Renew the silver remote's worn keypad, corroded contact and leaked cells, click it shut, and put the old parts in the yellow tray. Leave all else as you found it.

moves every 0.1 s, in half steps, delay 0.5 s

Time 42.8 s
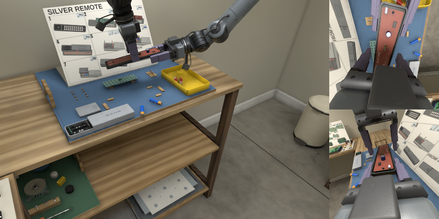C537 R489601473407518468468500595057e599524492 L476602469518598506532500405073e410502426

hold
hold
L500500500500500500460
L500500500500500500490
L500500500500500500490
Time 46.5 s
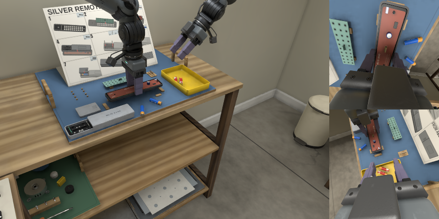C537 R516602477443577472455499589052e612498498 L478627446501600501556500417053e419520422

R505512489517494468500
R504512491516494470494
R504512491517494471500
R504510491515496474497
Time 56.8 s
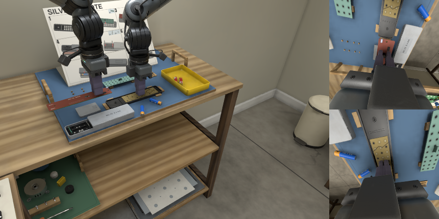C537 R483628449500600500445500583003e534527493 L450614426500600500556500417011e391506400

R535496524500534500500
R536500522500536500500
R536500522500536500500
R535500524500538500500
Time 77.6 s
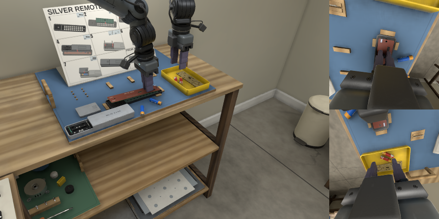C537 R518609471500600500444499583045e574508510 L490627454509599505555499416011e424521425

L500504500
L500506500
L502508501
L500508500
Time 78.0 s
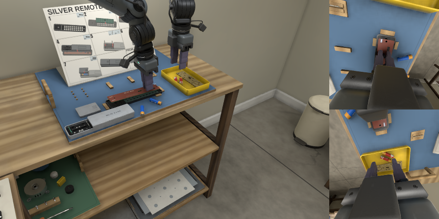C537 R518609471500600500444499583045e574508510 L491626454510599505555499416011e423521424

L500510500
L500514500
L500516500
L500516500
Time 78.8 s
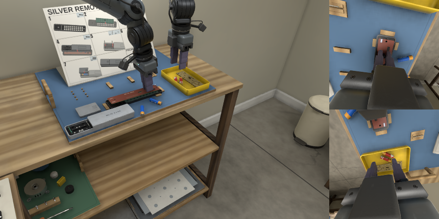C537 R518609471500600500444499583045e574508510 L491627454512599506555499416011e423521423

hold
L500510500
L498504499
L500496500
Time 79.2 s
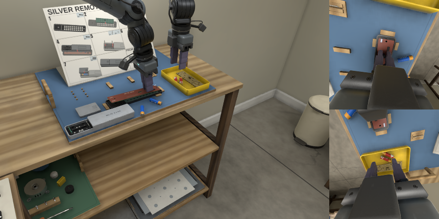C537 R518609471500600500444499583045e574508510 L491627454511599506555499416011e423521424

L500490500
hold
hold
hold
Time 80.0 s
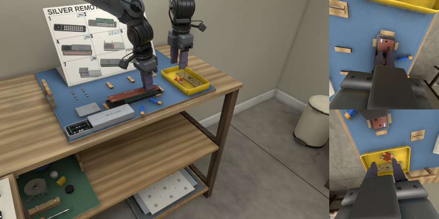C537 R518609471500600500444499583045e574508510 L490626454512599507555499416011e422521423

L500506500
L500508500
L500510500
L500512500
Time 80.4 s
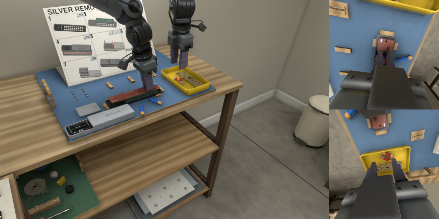C537 R518609471500600500444499583045e574508510 L490626454515598509555499416011e420521422

L500514500
L500516500
L500518500e504502501
hold
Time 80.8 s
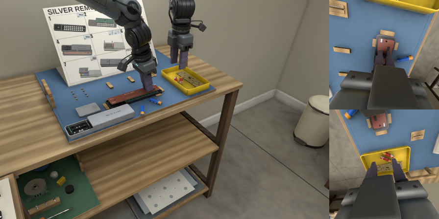C537 R518609471500600500444499583045e574508510 L491627454515599509555499416011e420522422

L500518500
hold
hold
L500510500
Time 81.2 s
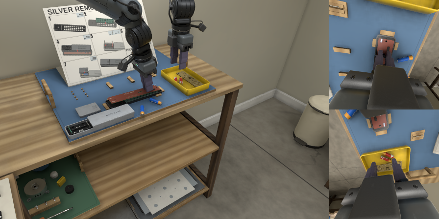C537 R518609471500600500444499583045e574508510 L491627454514599508555499416011e421521422

L500504500
L500496500
L500490500
hold
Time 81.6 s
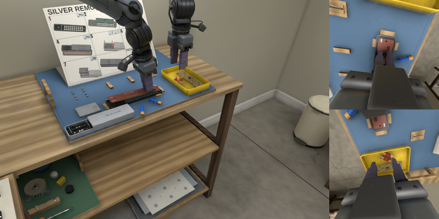C537 R518609471500600500444499583045e574508510 L491627454514599508555499416011e421521423

hold
L500500500
hold
hold
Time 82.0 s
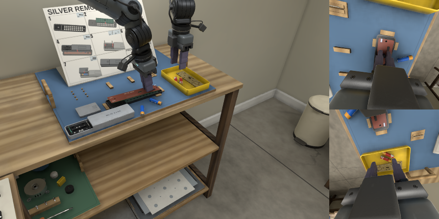C537 R518609471500600500444499583045e574508510 L491626454515599509555499416011e420521422

L502502501502500497500
L502502501503500495500
L500504500
L500506500
L502508501
L500508500
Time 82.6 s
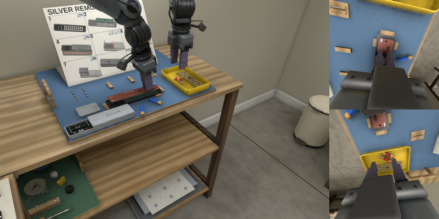C537 R518609471500600500444499583045e574508510 L491626454515598509555499416011e419521422

L500508500
L500506500
L500506500
L498506499
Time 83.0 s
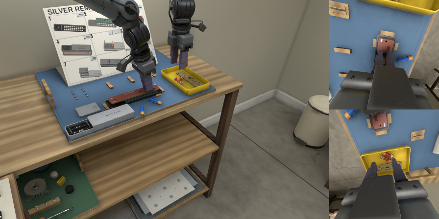C537 R518609471500600500444499583045e574508510 L491627454517598510555499416011e419521421

L498504499
L500504500
hold
hold
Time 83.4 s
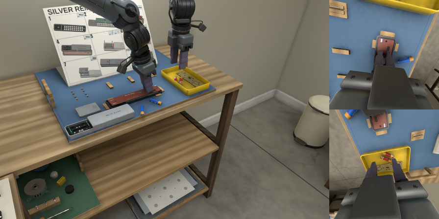C537 R518609471500600500444499583045e574508510 L491628454517598510555499416011e419522421

L500502500500500500515
hold
hold
L500502500
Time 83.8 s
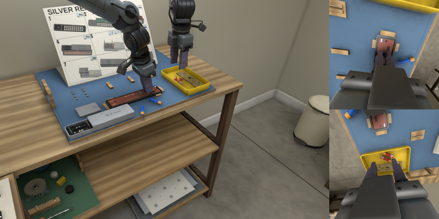C537 R518609471500600500444499583045e574508510 L491629454517598510555499416011e419522420

hold
hold
L499488502500500500509
L499466502
L489452488499500502511
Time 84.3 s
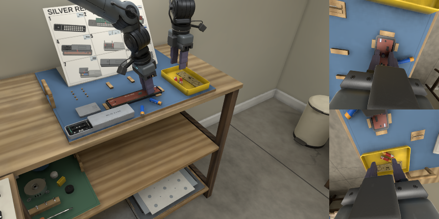C537 R518609471500600500444499583045e574508510 L491629454517598510555499416026e419522420

L475454466497500505500e467472495
L457470442494500508508e461476486
L442488425493498510500e456484473
L435498415492498512509e454490464
L434500412494500513500e457490464
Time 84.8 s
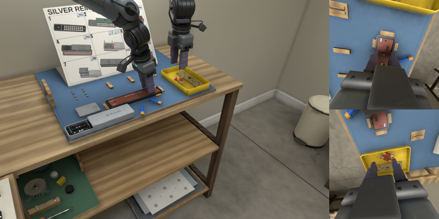C537 R519609471500600500444499583045e574508510 L490624454517598510555499416042e416520420

L436500413492500512509e459490460
L434500412492498512500e460488459
L436504416493498510500
L441512419
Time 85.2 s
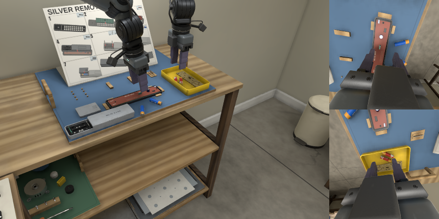C537 R518609471500600500444499583045e574508510 L480618440510599506555499417061e407515415

L451514433e458498426
L464512449e469504431
L479508471500500500503e483506450
L492502490
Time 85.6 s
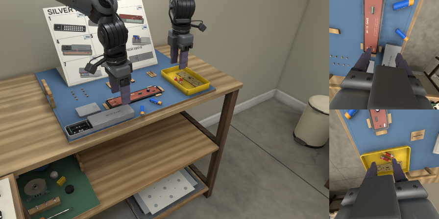C537 R518609471500600500444499583045e574508510 L465618421502600501556500417072e397513405

L498500499
hold
hold
hold
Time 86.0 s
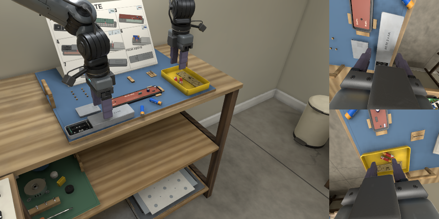C537 R518609471500600500444499583045e574508510 L455621407500600500556500417072e390513391

hold
L500518500
L499534502
L500536500e509524487
L500528500e507526478
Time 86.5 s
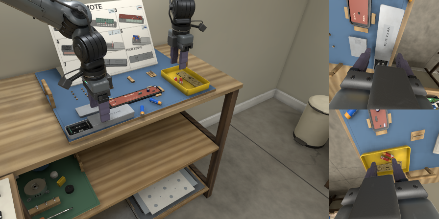C537 R518609471500600500444499583045e574508510 L455621407500600500556500417075e390513390

L498516499e506516485
Le502504494
hold
L502500501500500500460
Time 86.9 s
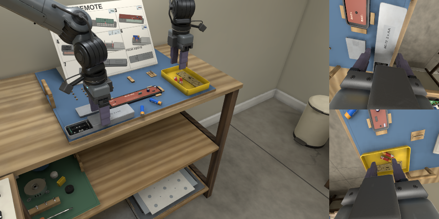C537 R518609471500600500444499583045e574508510 L455627407500600500556500417075e391517389

L503500499500500500460
L500500500500500500460
hold
hold
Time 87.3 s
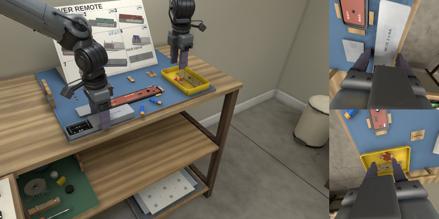C537 R518609471500600501444499583045e574508510 L454629407500600500556500417075e392518387

L500500500500500500460
L500500500500500500490
L500500500500500500490
L500500500500500500490
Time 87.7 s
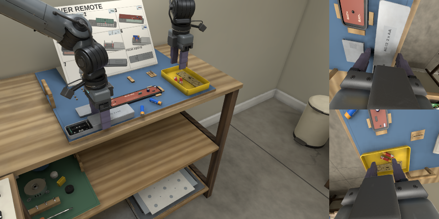C537 R518609471500600500444499583045e574508510 L455629407500600500556500417064e392518387

hold
hold
hold
hold
L502478501
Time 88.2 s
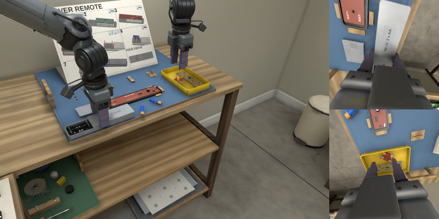C537 R518609471500600500444499583045e574508510 L455629407500600500556500417053e392518387

L506458506
L514462526
L529476551
L544488574
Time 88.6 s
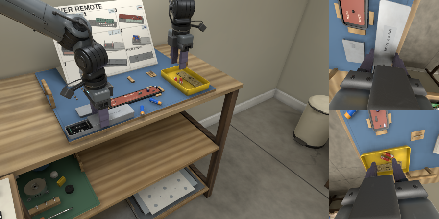C537 R518609471500600500444499583045e574508510 L455629407500600500556500417053e392518387

L553496586e555516583
L557500591e562514583
L555500593e563512574
L553500589e562508566
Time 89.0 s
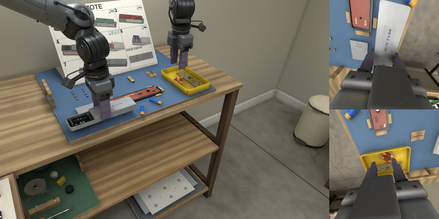C537 R518609471500600500444499583045e574508510 L458621412500600500556500417053e393517392

L549500581
L536506558
L519512530
L507510512
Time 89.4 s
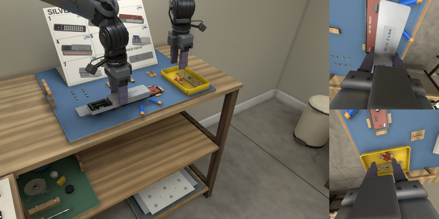C537 R518609471500600501444499583045e574508510 L470621432500600500556500417053e406521409

hold
hold
hold
L500504500
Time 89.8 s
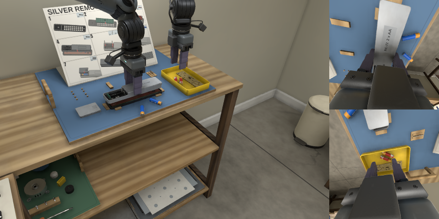C537 R519609471500600501444499583045e574508510 L478622445500600500556500417053e415522417

L500510500
L501512498
L501512498
L500510500
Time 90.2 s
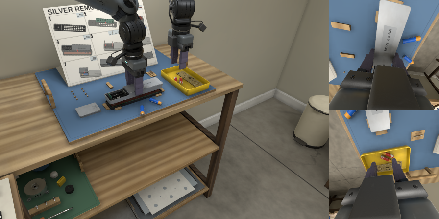C537 R518609471500600500444499583045e574508510 L478623446500600500556500417053e417522418

L500506500
L500504500
L500506500
L500506500
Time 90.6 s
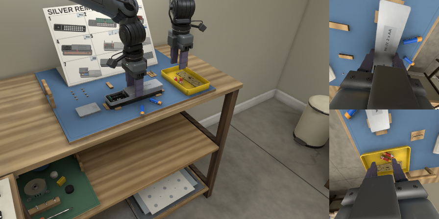C537 R518609471500600500444499583045e574508510 L478626445500600500556500417053e417524418

L500506500
L500510500
L500514500
L500518500
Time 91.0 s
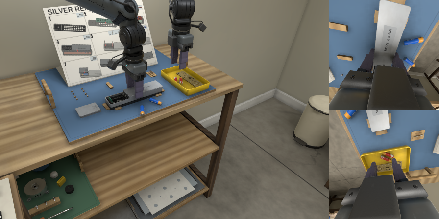C537 R518609471500600500444499583045e574508510 L478627446500600500556500417053e418524418

L500522500
hold
hold
L500524500
L500526500
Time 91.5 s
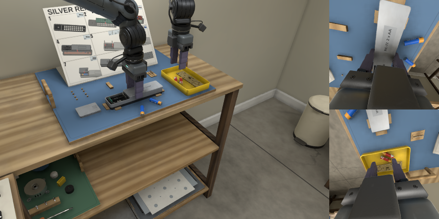C537 R518609471500600500444499583045e574508510 L478627446500600500556500417053e418524417

L500528500
hold
L500530500
hold
hold
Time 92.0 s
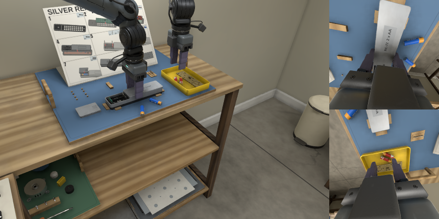C537 R518610471500600500444499583045e574508510 L478627446500600500556500417053e418524417

hold
L500520500
L500512500
L500506500
L500502500
L500500500
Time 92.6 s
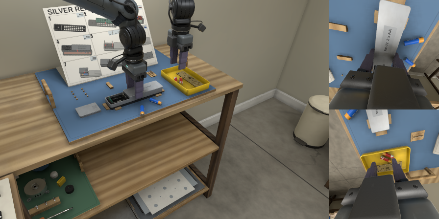C537 R518610471500600500444499583045e574508510 L478627446500600500556500417053e418524417

L500496500
hold
hold
hold
